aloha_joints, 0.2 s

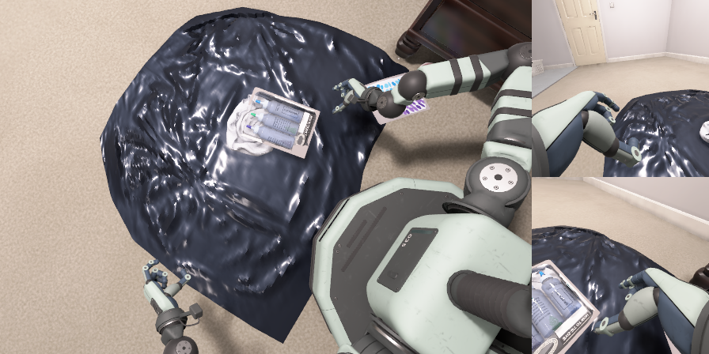R joints 60 79 100 128 48 47 15, 447 -307 137, 41 47 -79, 50 -83 -23, 47, tips 13 -2 105, 13 77 107, 5 36 62, -9 34 55. L joints 135 20 -42 107 -68 11 2, 523 325 294, 27 -66 -71, -96 -27 -11, 36, tips 13 -6 95, 13 -72 96, 5 -37 62, -8 -34 56. Torso joints 8. Camera 393 101 1122, 9 -10 -99, -81 -59 -1
[2.364, 0.349, -0.729, 1.867, -1.188, 0.183, 0.032, 0.44, 0.013, -0.006, 0.095, 0.013, -0.072, 0.096, 0.005, -0.037, 0.062, -0.008, -0.034, 0.056, 1.056, 1.384, 1.745, 2.239, 0.840, 0.826, 0.265, 0.58, 0.013, -0.002, 0.105, 0.013, 0.077, 0.107, 0.005, 0.036, 0.062, -0.009, 0.034, 0.055, 0.008]

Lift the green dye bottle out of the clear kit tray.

[2.318, 0.338, -0.697, 1.810, -1.202, 0.129, 0.000, 0.38, 0.013, -0.007, 0.092, 0.013, -0.071, 0.093, 0.005, -0.037, 0.063, -0.009, -0.034, 0.056, 1.160, 1.133, 1.755, 2.148, 1.247, 0.887, 0.591, 0.53, 0.013, 0.001, 0.105, 0.013, 0.081, 0.106, 0.005, 0.037, 0.063, -0.009, 0.034, 0.055, 0.008]
